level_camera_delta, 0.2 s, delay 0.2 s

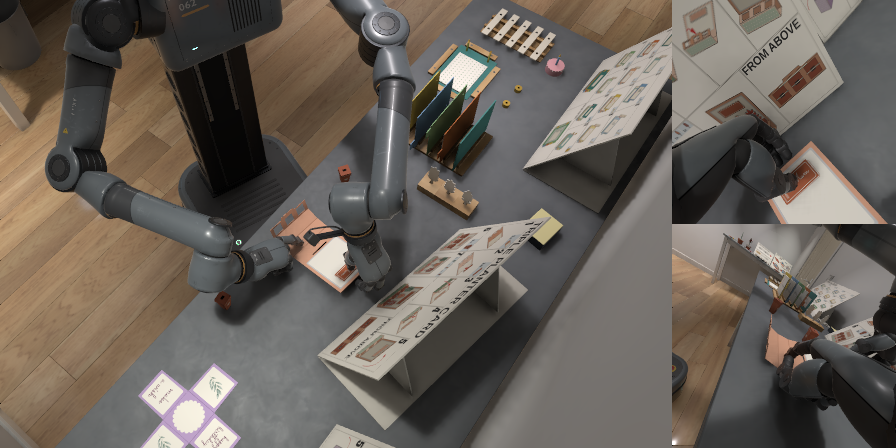R -130 1199 545, 13 98 14, 86 -18 48, 0, tips 35 77 95, 30 111 120, 6 40 64, -13 38 60. L 40 1152 500, -19 96 23, -62 -29 73, 20, tips 17 -28 124, 25 -65 124, 6 -65 125, -13 -40 67. Camera 1195, 0 88 47, 100 0 0

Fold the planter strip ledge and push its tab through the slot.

R497507499499500503500t500500500i498485505m500500500r500500500 L488490510498500498499t500500500i500499500m500500500r500500499
